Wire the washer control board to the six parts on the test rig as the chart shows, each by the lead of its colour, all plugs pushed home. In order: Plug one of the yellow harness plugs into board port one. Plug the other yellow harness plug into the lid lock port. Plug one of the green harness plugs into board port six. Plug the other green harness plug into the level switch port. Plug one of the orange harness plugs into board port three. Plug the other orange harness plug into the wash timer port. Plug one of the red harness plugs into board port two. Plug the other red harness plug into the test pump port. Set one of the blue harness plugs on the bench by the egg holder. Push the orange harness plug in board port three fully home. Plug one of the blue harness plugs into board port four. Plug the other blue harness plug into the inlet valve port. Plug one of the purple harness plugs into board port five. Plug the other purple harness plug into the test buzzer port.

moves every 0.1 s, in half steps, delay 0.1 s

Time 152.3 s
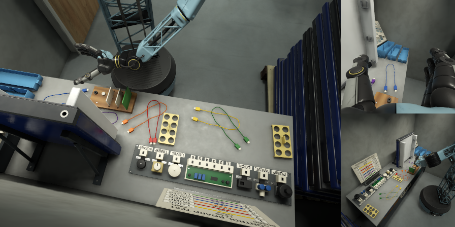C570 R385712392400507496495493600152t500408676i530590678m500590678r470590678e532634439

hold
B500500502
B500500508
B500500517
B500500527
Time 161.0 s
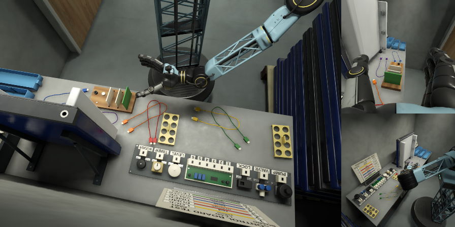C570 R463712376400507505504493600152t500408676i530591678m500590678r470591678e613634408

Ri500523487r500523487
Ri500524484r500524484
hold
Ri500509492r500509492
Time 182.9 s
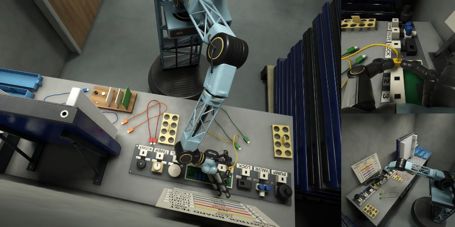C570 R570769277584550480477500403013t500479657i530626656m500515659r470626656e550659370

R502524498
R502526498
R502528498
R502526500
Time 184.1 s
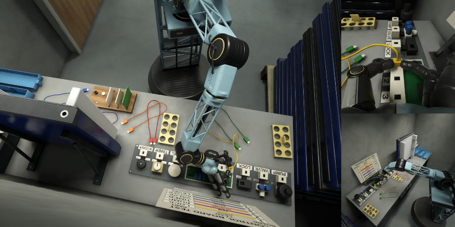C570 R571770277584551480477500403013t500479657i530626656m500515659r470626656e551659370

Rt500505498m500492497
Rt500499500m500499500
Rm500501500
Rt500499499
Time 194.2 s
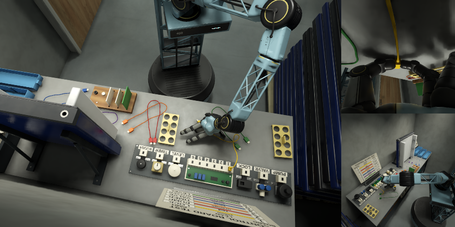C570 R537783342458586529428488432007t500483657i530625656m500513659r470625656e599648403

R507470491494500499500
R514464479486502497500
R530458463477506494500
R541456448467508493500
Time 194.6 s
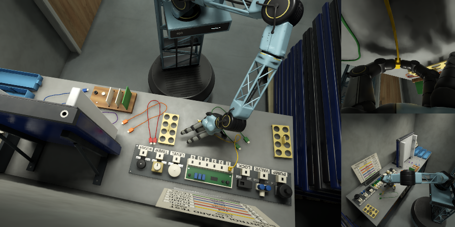C570 R538778340459587526427485433007t500483657i530625656m500513659r470625656e599644405

R555462429455512490500
R564468418445514487500
R571474411439518484500e520474542
R573476409439520482500
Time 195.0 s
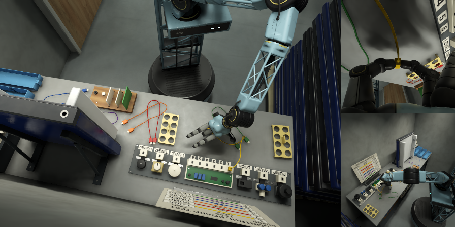C570 R548770326466594503421473445007t500483657i530625656m500513659r470625656e600635412

R573476407437522482500
R571476407438522480500
R571478411440522478500
R571480415440524476500
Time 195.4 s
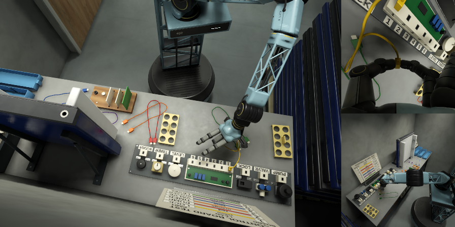C570 R563765307475592469411466471007t500483657i530625656m500513659r470625656e605634418

R567480414440524476500
R569480416440524474500
R566484420442524474500
R560488425444526474500
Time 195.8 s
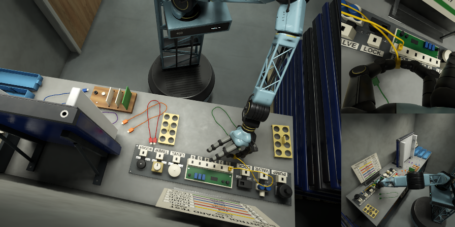C570 R577761289481577439403475499007t500483657i530625656m500513659r470625656e608636420

R554498437452522477500
R543510448460518480500
R528518461469512485500
R521524474479508490500
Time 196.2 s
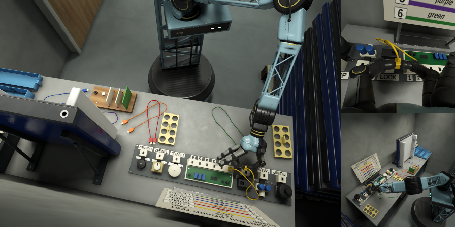C570 R587759276480557420402493520007t500483657i530625656m500513659r470625656e612646419

R511524487
R505520494
R500512500498500500500
hold
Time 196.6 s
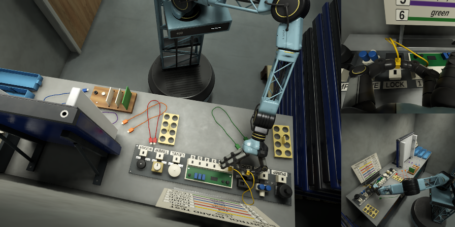C570 R590763272479551416403500524007t500483657i530625656m500513659r470625656e612651415

hold
hold
hold
hold
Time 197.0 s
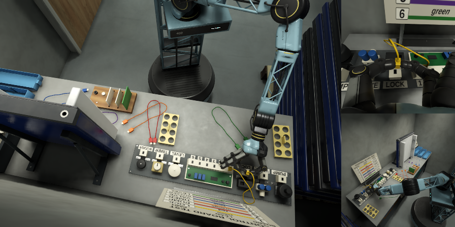C570 R590764272479550416403500524007t500483657i530625656m500513659r470625656e612652415

hold
R500500500
R502504502504500504500
R505506507505498507500
R509508507505498509500
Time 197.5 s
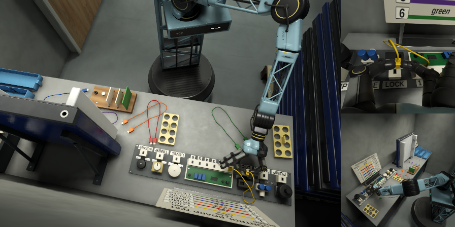C570 R590764272478551417403498524007t500483657i530625656m500513659r470625656e612652416

R505506507503500508500e519520516
R507510507503500508500
R504508504501500506500
R500510504
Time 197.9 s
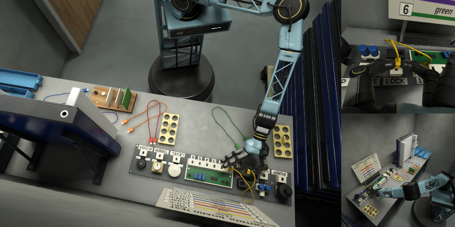C570 R592766274476552418403492523007t500483657i530625656m500513659r470625656e616656419

R500512502e495502491
R500512500e491498489
R500510500e491498489
R500500500e500500500
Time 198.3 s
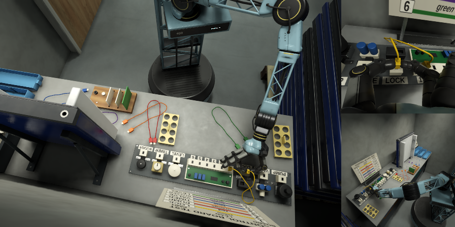C570 R592768274476551418403491523007t500483657i530625656m500513659r470625656e616657418

hold
hold
hold
hold
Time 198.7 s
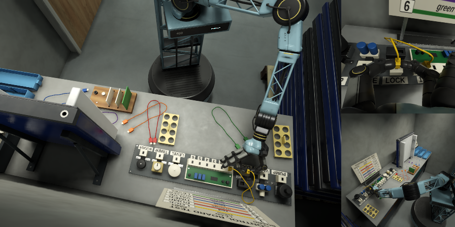C570 R592768274476552418403491523007t500483657i530625656m500513659r470625656e616657418

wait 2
R500502500
R500508500
R500512500
R498514502
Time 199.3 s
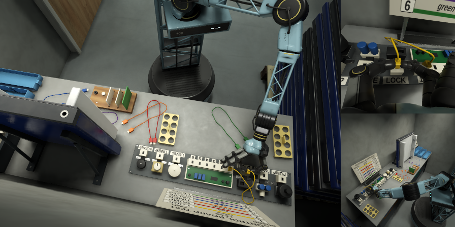C570 R592769274476552418403491523007t500483657i530625656m500513659r470625656e616657418

R498510502502500500500
hold
hold
hold
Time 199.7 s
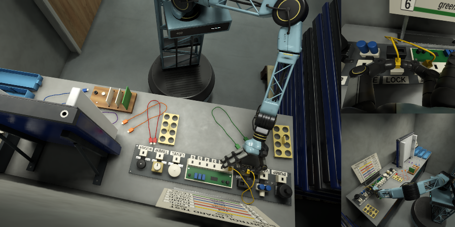C570 R592769274476552418403491523007t500483657i530625656m500513659r470625656e616658418

R498512500
R496516500
R496520500
R496522500
R496526500
